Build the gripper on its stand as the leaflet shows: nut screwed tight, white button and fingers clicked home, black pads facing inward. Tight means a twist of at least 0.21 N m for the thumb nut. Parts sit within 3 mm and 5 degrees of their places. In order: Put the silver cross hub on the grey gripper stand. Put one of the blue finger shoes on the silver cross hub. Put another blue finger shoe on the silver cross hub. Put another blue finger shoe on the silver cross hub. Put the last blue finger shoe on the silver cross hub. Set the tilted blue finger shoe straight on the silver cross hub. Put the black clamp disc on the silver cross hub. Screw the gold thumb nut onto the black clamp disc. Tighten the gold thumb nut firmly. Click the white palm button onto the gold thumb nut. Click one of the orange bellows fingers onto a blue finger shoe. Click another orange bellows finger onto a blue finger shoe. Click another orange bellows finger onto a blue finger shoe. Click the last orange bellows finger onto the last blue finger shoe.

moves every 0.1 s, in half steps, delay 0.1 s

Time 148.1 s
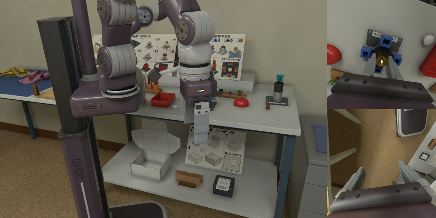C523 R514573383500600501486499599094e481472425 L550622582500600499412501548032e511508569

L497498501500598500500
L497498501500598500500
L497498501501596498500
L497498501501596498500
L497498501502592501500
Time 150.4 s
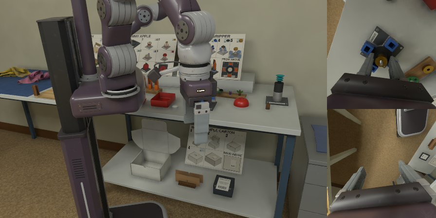C523 R514573383500600501486499599094e481472425 L547619581500600500497500600048e509505569

L409486488500536500505
L386504487500546500500
L376518486500550500505
L374526485499552502500
L386528487501546503500
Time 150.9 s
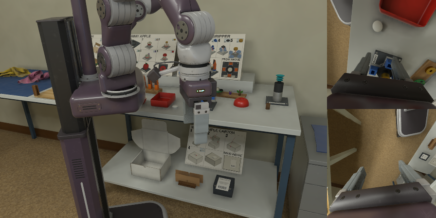C523 R514573383500600501486499599094e481472425 L519621578501600500537500593058e500498570

L419526490500532500500
L454520493500518500500
L479512499499508502500
L491506501
hold
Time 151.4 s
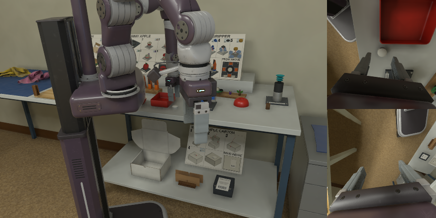C523 R514573383500600501486499599094e481472425 L507626577500600500552500585058e498500573

hold
L498498499
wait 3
L499500502
L499502502
hold
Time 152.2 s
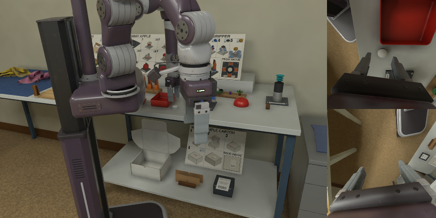C523 R514573383500600501486499599094e481472425 L507626577500600500552500585058e498500573

hold
hold
Re500498500 L500516500500500500495e502516501
Re500496500 L502534501500500500491e502536501
L503550503
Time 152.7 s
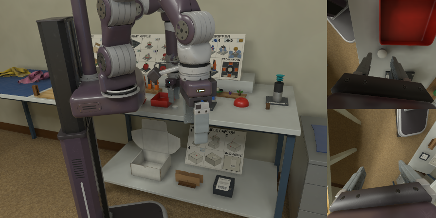C523 R514573383500600501486499599094e481472425 L508631577500600500552500585049e499504573

L503556503
L500544500
Re499500502 L498524499501502498500e516522508
hold
hold
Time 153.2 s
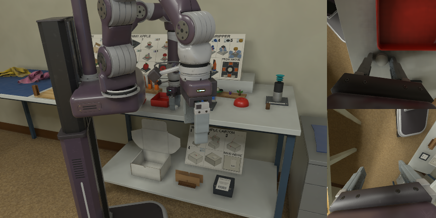C523 R514573383500600501486499599094e481472425 L508640577500600500553500585049e503513575

hold
L498500499500500500460
L498500499500500500460
L497500501500500500467
hold
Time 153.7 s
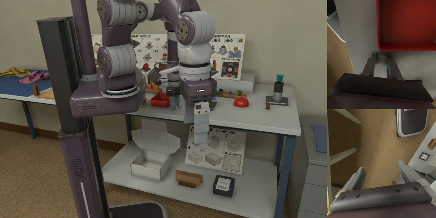C523 R514573383500600501486499599094e481472425 L508640577500600500553500585033e503513575

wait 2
L500490500
L502476501
Re499500502 L518454504500498500500e496458492
L538434506500496500500
L567426508500494500500
